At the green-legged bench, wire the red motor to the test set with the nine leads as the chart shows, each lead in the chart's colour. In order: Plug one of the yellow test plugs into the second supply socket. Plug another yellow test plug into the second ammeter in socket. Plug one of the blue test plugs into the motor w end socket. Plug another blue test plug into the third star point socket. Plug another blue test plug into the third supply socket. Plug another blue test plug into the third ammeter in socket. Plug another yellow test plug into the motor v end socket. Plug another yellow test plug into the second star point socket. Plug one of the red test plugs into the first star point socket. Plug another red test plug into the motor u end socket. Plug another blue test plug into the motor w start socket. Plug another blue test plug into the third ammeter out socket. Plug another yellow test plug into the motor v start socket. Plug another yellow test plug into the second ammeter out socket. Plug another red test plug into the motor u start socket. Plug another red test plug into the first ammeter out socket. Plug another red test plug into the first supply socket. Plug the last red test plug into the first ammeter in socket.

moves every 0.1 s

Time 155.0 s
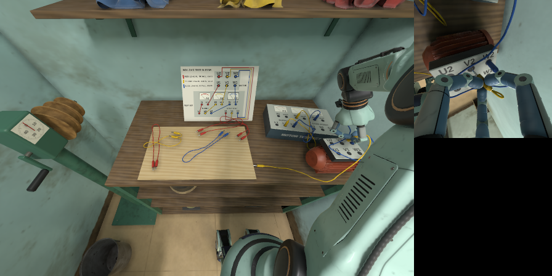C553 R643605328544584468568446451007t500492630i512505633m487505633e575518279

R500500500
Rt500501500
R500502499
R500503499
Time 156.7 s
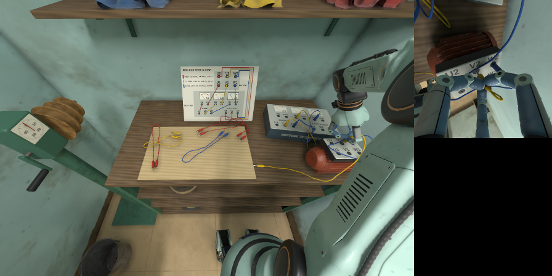C553 R640606329544584468568446451005t500494629i512505633m487505633e574518280

R499504501
R500505500
R500507500i486496491m514496491
R500508500t500502499i485495489m515495490
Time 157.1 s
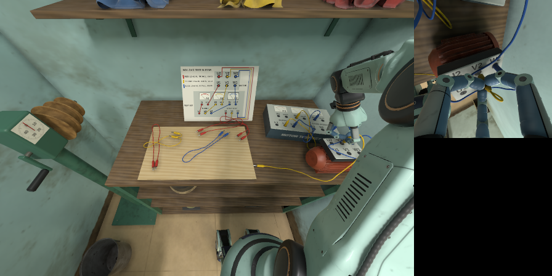C553 R640608330544584468568446451005t500494629i512505633m488505633e574519281

R500506500m516495489
hold
hold
hold
Ri484495489
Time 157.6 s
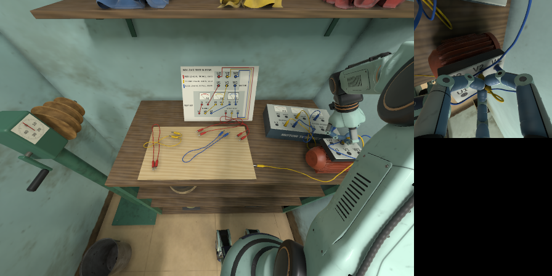C553 R640609330544584468568445451006t500495629i512505633m487506633e574519281

R500500500
hold
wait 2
Rt500501499i489497493m511497493
R500502500t500501500i497499499m503499499
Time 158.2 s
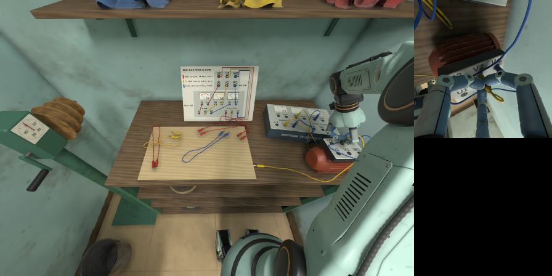C553 R640609330544584468568446451006t500494629i512505633m487505633e574519281

Rt500498500i501501500m499501500
Rt500496500i503502500m497502500
Rt500491501i506504500m494504500
Rt500491502i505504499
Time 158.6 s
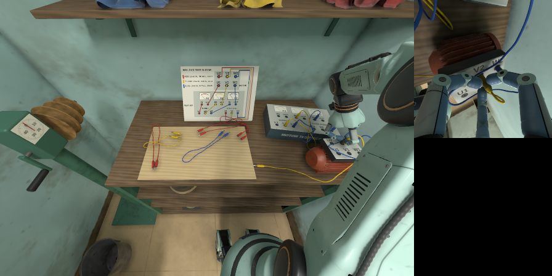C553 R640609330544584468568446451013t500490629i515507633m485507633e574519281

Rt500492503i502502500m498502500
Ri500501499m501501499
R501500500501500501500
R501498499503500504500t500499501
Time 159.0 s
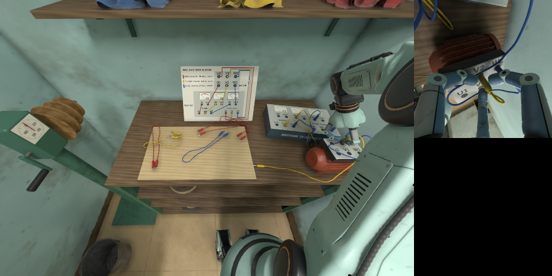C553 R640609330543585469569447450021t500482632i516509632m483510633e575519281

R502496498505500508500
R503497498508500512500
R504498498511500514500
R504498498512500515500
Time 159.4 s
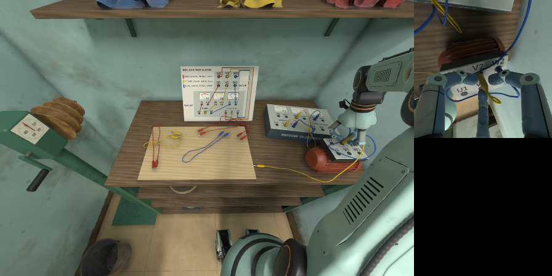C553 R641608329526595481576468444022t500482633i516509632m484510632e577517276

R503498498510500514500
R502499498506500508500
hold
hold
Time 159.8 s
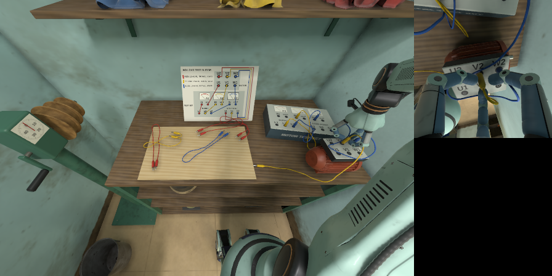C553 R641608329517598489579480442022t500482633i516509632m484510632e579516274

hold
Rt500505500i496498500m504498500
hold
Rt500505500i496498500m504498500
Rt500504500i496498500m504497500
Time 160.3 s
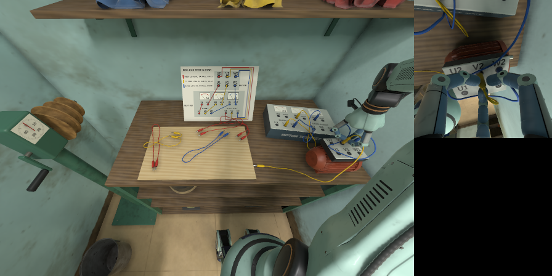C553 R641608329517598489579480442013t500486633i513507632m487508632e579516274

Rt500499500i496498500m504497500
Ri496498500m502499500
Rt500504497i496498497m504497497
Rt500511494i489494491m511494491
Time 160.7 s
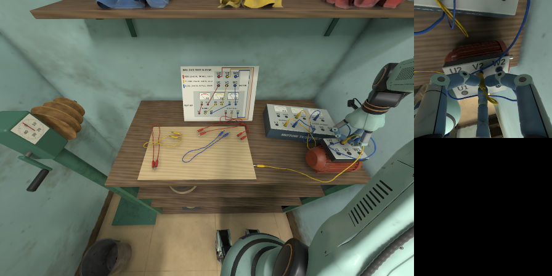C553 R641608329517598488579480442010t500486633i510506633m489506633e579516274

Rt500514492i485492487m516491487
Rt500511493i488493490m513492489
Rt500512491i486492488m515491487
R501503499499500500500t500514490i485491486m516490485
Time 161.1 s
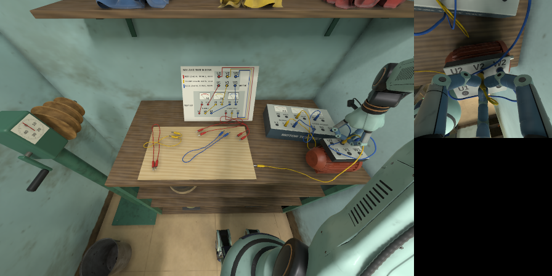C553 R641608329516598489579480442007t500488633i509506632m490506632e579516273

R501505499t500514489i484490485m517490484
R501507498t500514490i484490486m517489485
R502509498
R502511498
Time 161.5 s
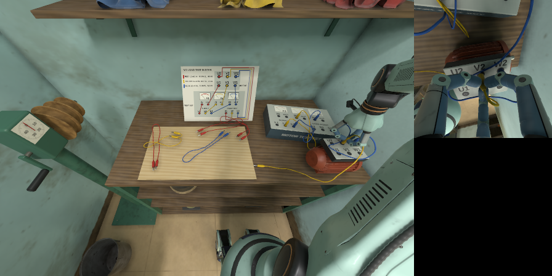C553 R641609329516598488579480442007t500488631i509506631m490507631e579516274

R502512498
R502511499
R502513498
R502515498
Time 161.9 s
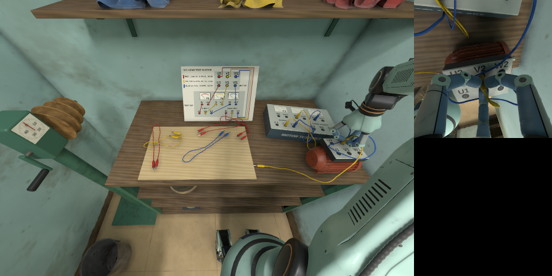C553 R641610329517598489579480442007t500489631i509506631m490507631e580516275

R502501501500500500500
R502500499499500500500
hold
hold
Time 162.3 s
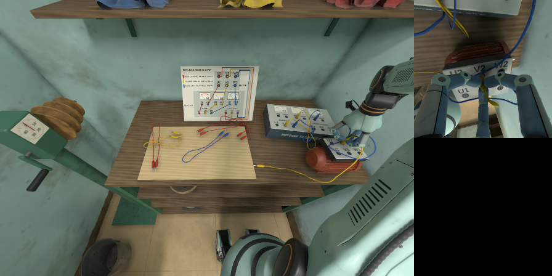C553 R641610329516598488579480442007t500488631i509506631m490507631e579516274

hold
hold
R502503498499500500500t500512493i487492490m514491489
Rt500505497i494497496m506496496
Rt500499500i501500500m499500500
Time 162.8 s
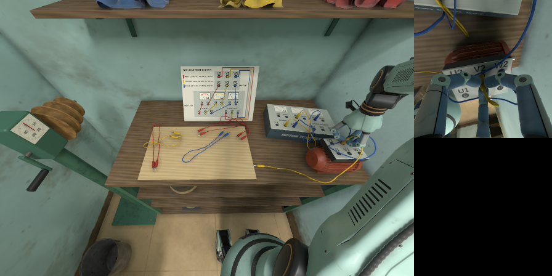C553 R641610329516598488579480442008t500488631i510506631m490507632e580516274

R501501499t500497500i502501500m498501500
R498495500t500496500i503502500m497502500
R494488503
R485480504500498502500
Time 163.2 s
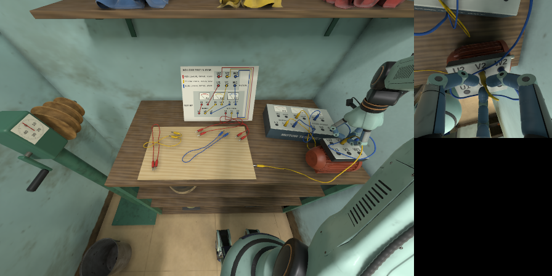C553 R639606330516598488579480443015t500484631i512508631m487508632e578516274

R476478504500496506500i502501501m499501501
R462489501501493510500t500499501i502501501m499500501
R451505496502491514500m498500501
R448518492503490517500
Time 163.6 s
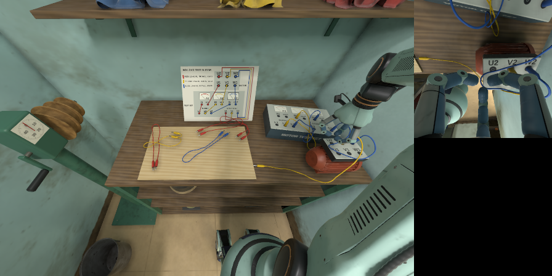C553 R621604329501600491588494452018t500483632i514509632m486509632e573512270

R451526491504489519500
R452530490505488520500
R451531489506487520500
R450531489507487520500
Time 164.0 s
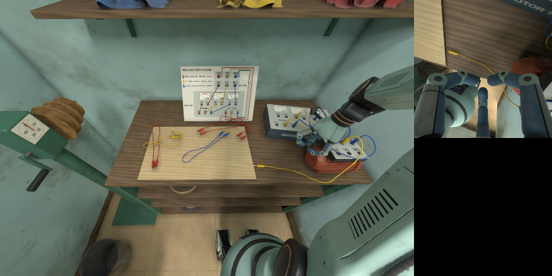C553 R599617325474597496592523470019t500483632i514509632m485509633e571511268

R451531490508488520500
R454533490508490518500
R456536491508491516500i501500501
R464536493507492514500
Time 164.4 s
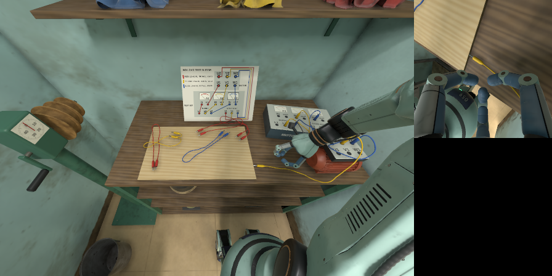C553 R580629321453588501588546486019t500483632i515509632m485509633e572513271

R474533495506494510500
R483529497504497507500
R491522498502499504500
R497512499
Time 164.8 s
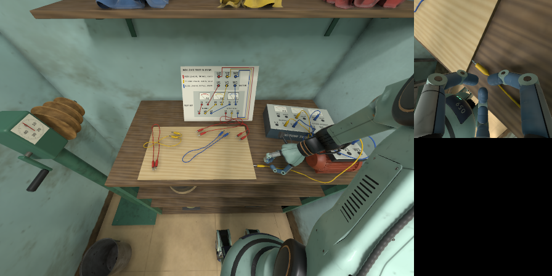C553 R572642320444583503582556494019t500483632i515509633m485509633e577518279

hold
hold
hold
R499501500
R497502501
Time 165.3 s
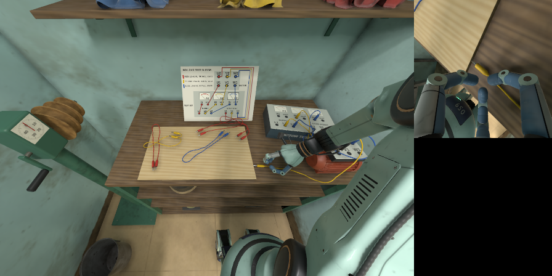C553 R571643320444583503582556494019t500483632i515509633m485509633e577518279

R495503501
R495503500
R495503500
R495502501
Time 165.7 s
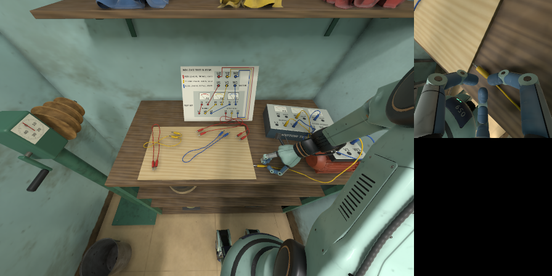C553 R569644320444583503582556494019t500483632i515509633m485509633e576519280

R496502501
R496503501
R495503501
R495503501
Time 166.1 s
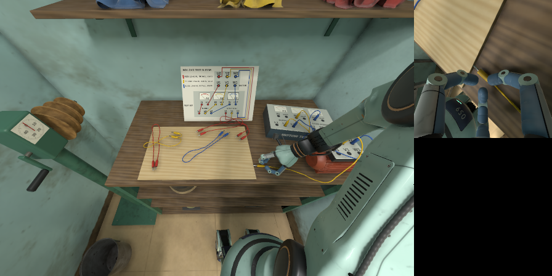C553 R567645321444583503582556494019t500483632i515509633m485509633e576519281

R495503501501500500500
R495503501
R496503500
R497504500
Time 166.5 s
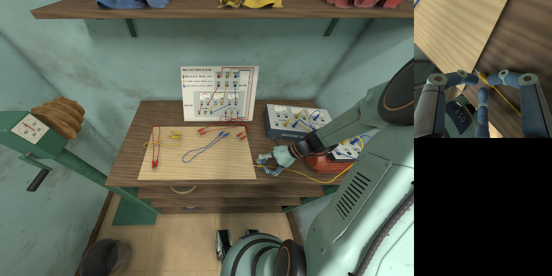C553 R565646321444583504582556495019t500483632i515509633m485509633e575520282

R497505500
R498505500
R498505500
R499506500
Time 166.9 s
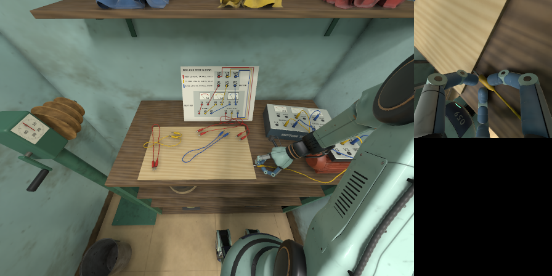C553 R564649321444583504582556495019t500483632i515509633m485509633e576521283

R500506500
R500506500
R500500500
Ri500502500m500502501
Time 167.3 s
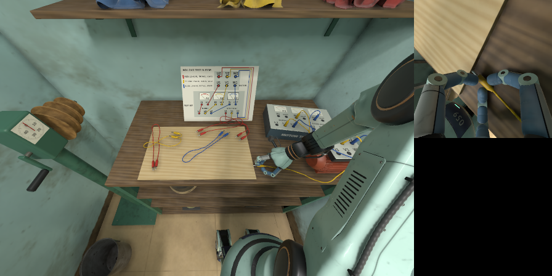C553 R564649321444583504583556495019t500483632i515508633m485508632e576521284

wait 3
Rm500501500
hold
R500501501
R500502501m500502500
hold
R500502500m500502501
Ri501501501
R500502500500499501500m500503501
hold
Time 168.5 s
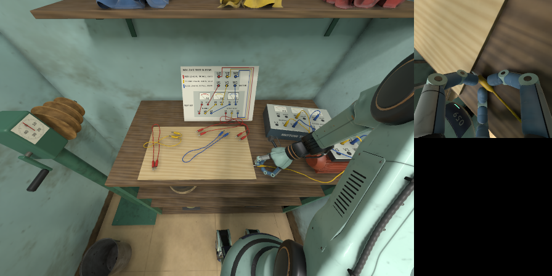C553 R564650321444583504582556495019t500483632i515508632m485508632e576522284

hold
R500501500t500505500i496498501m504500501
R500500500500501501500m504499500
Rt500505500i495498500m505498500
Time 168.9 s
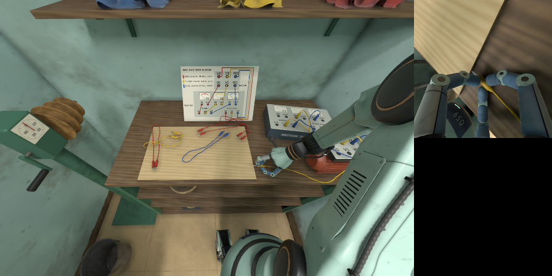C553 R564649321443582504582557494012t500487632i512507633m487507633e576522284

Rt500504500i495497499m505498500
Rt500499500i499500499m501500500
Rt500501499i496498497m504498497
R499501501t500502498i494497495m506497495
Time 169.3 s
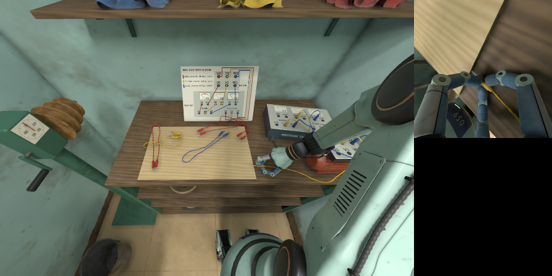C553 R564649321443582504582557494010t500488632i512506633m488506633e576522284

Rt500503498
R499498500i493497495m507497495
R499494500t500502499i492496495
R499487500t500502499i491496494m508496494
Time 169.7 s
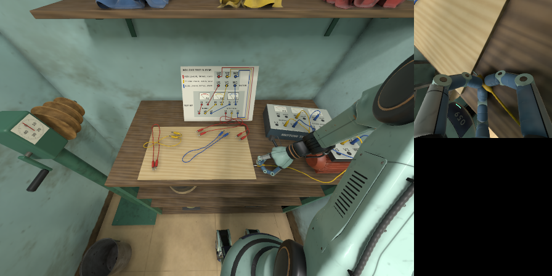C553 R564648321443582504582557494008t500490630i512505633m488505632e576521283

R500481499t500502499m509497494
R500479499t500502499m509497494
R500480500
R500488501
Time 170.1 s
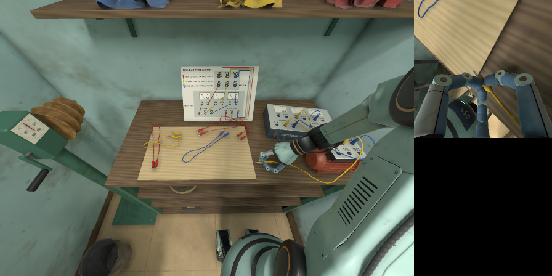C553 R564639321443582504582557494007t500491630i512505633m488505632e573516278

hold
hold
hold
hold
R500492500
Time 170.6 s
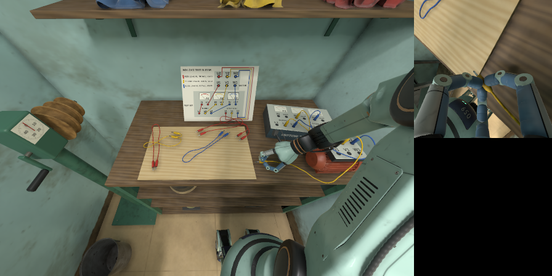C553 R564639321443582504582557494007t500491630i512505633m488505632e573516277

R501484500
R502474500499500498500
R503465502498501495500
R508455505496502491500
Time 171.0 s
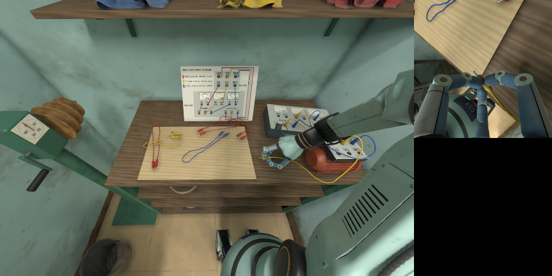C553 R565628322446584503584554493007t500491630i512505633m488505632e568511269

R514449508495503488500
R525453513494504486500
R535462518494504485500
R543477522494504484500
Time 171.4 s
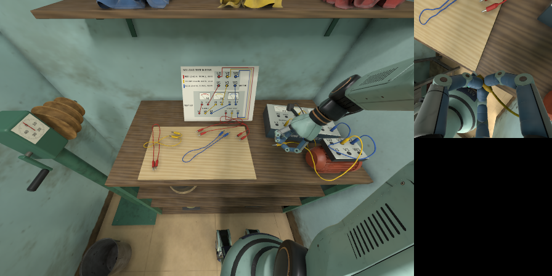C553 R576608327464593499592535484007t500491630i512505633m488505632e563507261

R548489525494504483500t500501500
R550497526494505482500
R551500526494506480500
R551501526495505480500
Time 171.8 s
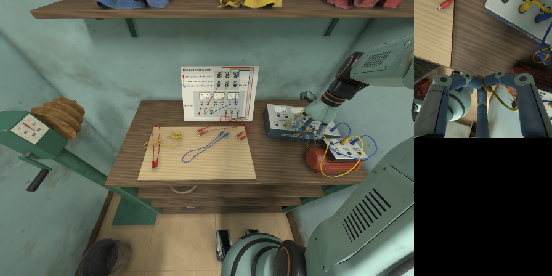C553 R596605336486599492596512476007t500491630i512505633m488505632e567511270

R551501527496505480500
R551501527496505479500
R550502526496505480500
R551503526497505481500
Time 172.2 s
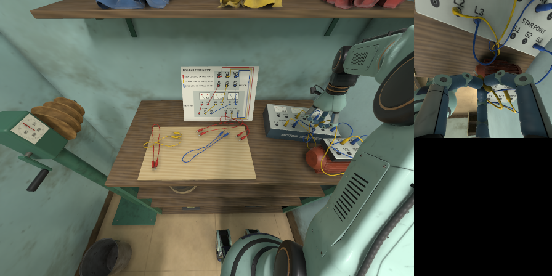C553 R621605348518597484592478468007t500491630i512505633m488505632e573520283

R551505525498504481500
R550512525498504482500
R547519524498503484500i490497493
R536527518499502487500
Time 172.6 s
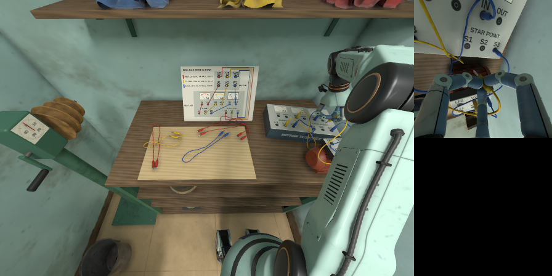C553 R644608359540589479581455463007t500491630i511505633m488505632e581534296

R523532511499501489500
R512531506499501493500
R505525503500500496500
R501515501
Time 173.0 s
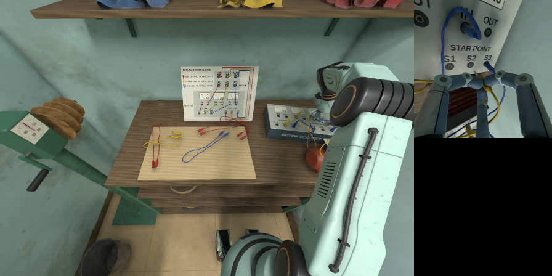C553 R651620362549584477575446462007t500491630i511505633m488505632e583542302

hold
hold
hold
hold
R500503500
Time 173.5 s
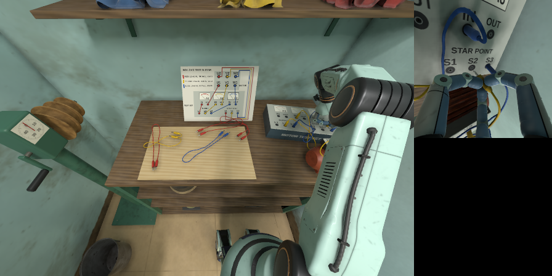C553 R651621362550584478575446462007t500491630i511505633m488505632e583542302

R500505499
R501506499
R501505500
R500505500
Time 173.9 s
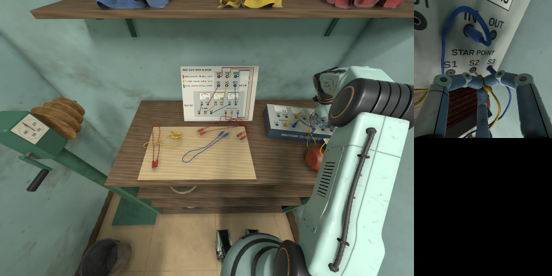C553 R651623362550584478575446462007t500491630i511505633m488505632e583543302

R500505500
hold
R500501500
Rt500501501
hold
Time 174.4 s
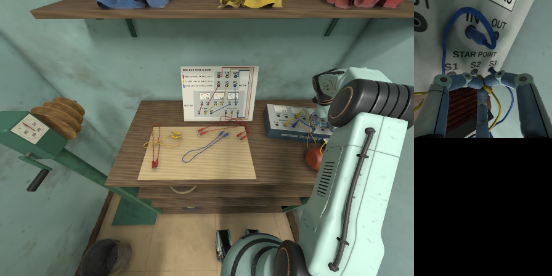C553 R651625362550584478575446462007t500491630i511505633m488505632e584543302

Rt500502499i488495491m512496491
R498500501t500504499i486494490m514495490
R497500501i486494489
R496500502
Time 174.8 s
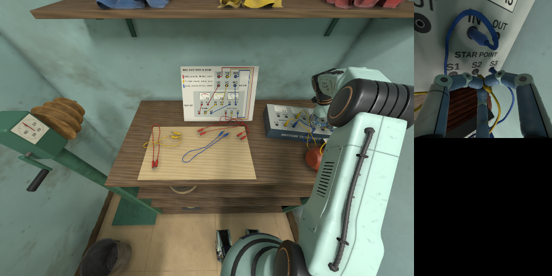C553 R650625363550584478575446462007t500491630i511505633m488505633e583543302

R497502502
R498504501t500503498
R499506500
R500507500
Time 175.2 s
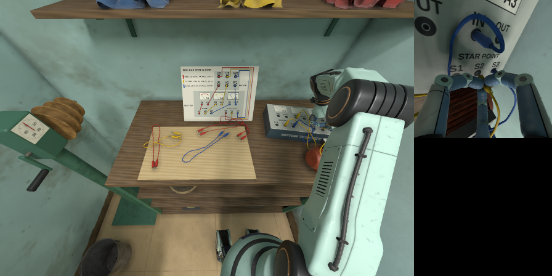C553 R649626363550584478575445462007t500492630i511505633m488505632e583543303

R500508500
R501507500
hold
hold
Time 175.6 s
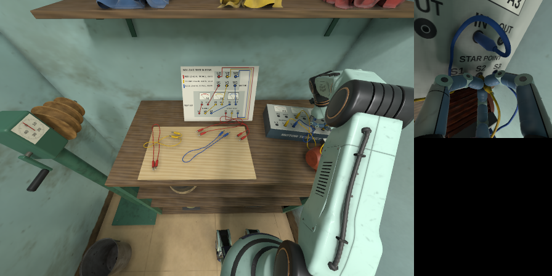C553 R649627363550584478575445462006t500492629i511505633m488506632e583544303

R500500500
Rt500502500
hold
Rm514495490
hold
R500501500t500501500i492497495m507497495
R500503500t500500499i499500500m501500500
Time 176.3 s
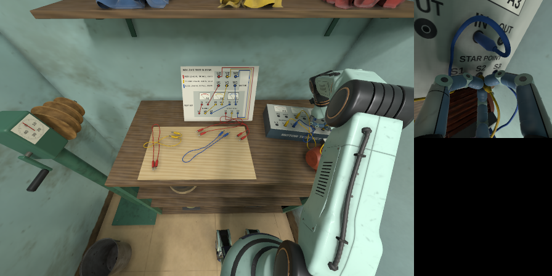C553 R649627363550584478575446462007t500492630i512505633m488505632e583544303

Rt500498500i502501500m498501500
R500503499t500495500i504502500m496502500
Rt500492502i505504500m495503500
R501500500t500493502i504504500m497503500
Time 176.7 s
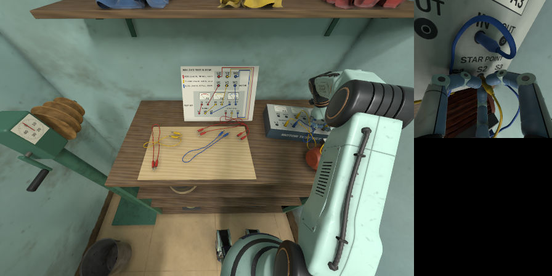C553 R649628363550584478575446462015t500487630i515507633m485507632e583544303

Rt500495502i502503500m499502500
Rt500495502i500501500
R500500500501500502500t500495503
R500498500502500506500t500495503
